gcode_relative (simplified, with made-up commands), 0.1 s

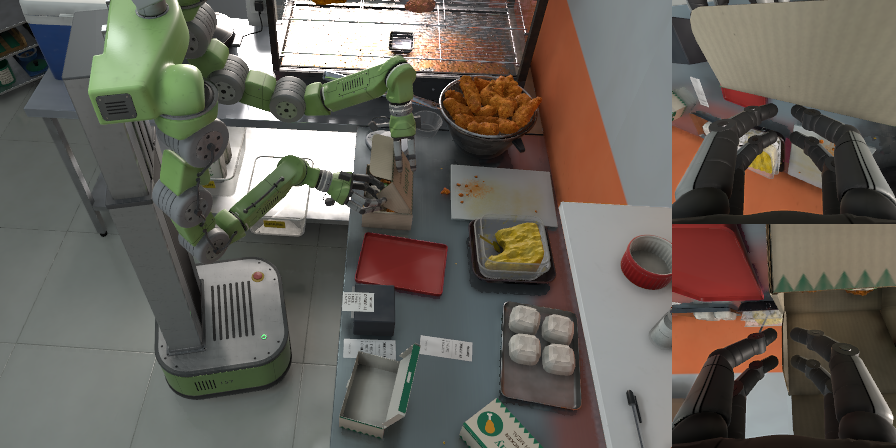R 524 -105 120, 91 -26 -33, 28 96 2, 14, tips 18 -15 146, 18 15 146, -18 15 146, -18 -15 146. L 607 -48 183, 7 -40 -91, 23 90 -37, 14, tips 18 15 146, 18 -15 146, -18 -15 147, -18 15 147. Base. Camera 225 -1218 1391, 10 63 -77, 99 -16 -1

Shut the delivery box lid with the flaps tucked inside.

T1 G91 G1 X-11.3 Y4.9 Z2.2
T2 G91 G1 X-3.5 Y2.4 Z-1.8 A0.0 B0.1 C-0.5 S14.1
